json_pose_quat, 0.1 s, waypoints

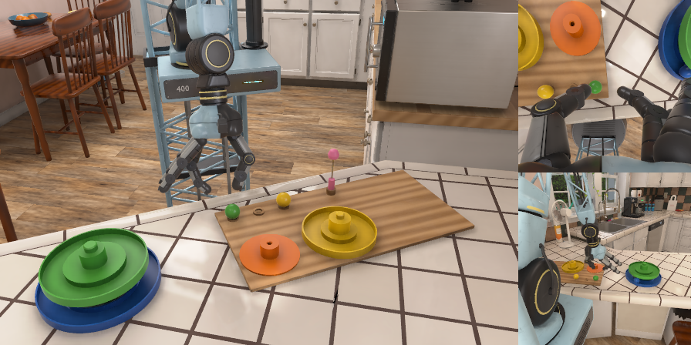R 564 -8 934, 32 -2 -95, -1 -100 2, 45, tips 0 -36 176, 30 124 157, 0 33 178, -30 124 157. Camera 1390 -89 1455, -84 17 -51, 21 98 -2
{"arm": {"position": [0.564, -0.008, 0.934], "rotation": [0.011, 0.987, -0.001, 0.161], "gripper": 0.045, "thumb": [0.000, -0.036, 0.176], "index": [0.030, 0.124, 0.157], "middle": [0.000, 0.033, 0.178], "ring": [-0.030, 0.124, 0.157]}}

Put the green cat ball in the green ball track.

{"arm": {"position": [0.561, -0.003, 0.930], "rotation": [0.011, 0.987, -0.008, 0.159], "thumb": [0.000, -0.035, 0.176], "middle": [0.000, 0.032, 0.177], "ring": [-0.030, 0.125, 0.157]}}
